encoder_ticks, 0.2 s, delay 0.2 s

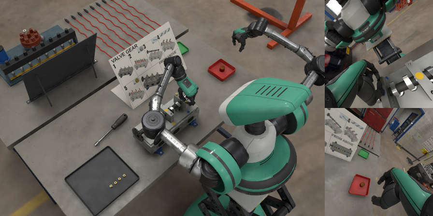R joints 110 87 -76 114 -103 86 -140, 472 -400 250, 0 0 -100, 97 -25 0, 23, tips 15 21 125, 15 73 125, 6 44 74, -10 40 66, -21 39 59. L joints 101 13 -85 73 127 -108 -104, 428 -10 154, 1 0 -100, 99 14 1, 2, tips 18 -35 106, 19 -57 109, 7 -45 63, -10 -42 56, -22 -42 51. Torso joints 226. Base. Camera -263 698 1404, 47 -38 -80, -65 -76 -2
3300,3035,1189,3347,875,3024,457,23,15,21,125,15,73,125,6,44,74,-10,40,66,-21,39,59,3203,2196,1083,2873,3490,818,859,2,18,-35,106,19,-57,109,7,-45,63,-10,-42,56,-22,-42,51,226,0,0,2048

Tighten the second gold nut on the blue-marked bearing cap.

3301,3035,1190,3347,876,3025,457,23,15,21,125,15,73,125,6,44,74,-10,40,65,-21,39,60,3201,2300,1085,2975,3509,993,1118,7,18,-30,106,19,-61,108,7,-44,63,-10,-41,56,-22,-42,51,226,0,0,2048
